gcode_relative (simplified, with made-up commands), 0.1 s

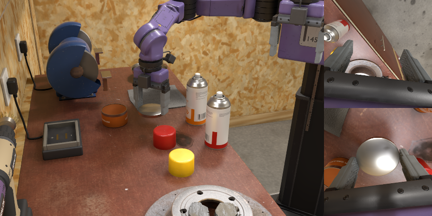R 553 -422 63, 0 0 -100, 0 100 0, 82. L 511 -39 281, 0 0 -100, 0 100 0, 94. Camera 1399 120 557, -77 -46 -44, -51 86 0

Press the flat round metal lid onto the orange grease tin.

T1 G91 G1 X6.3 Y-15.2 Z9.1 A0.0 B0.0 C0.0 S71.7
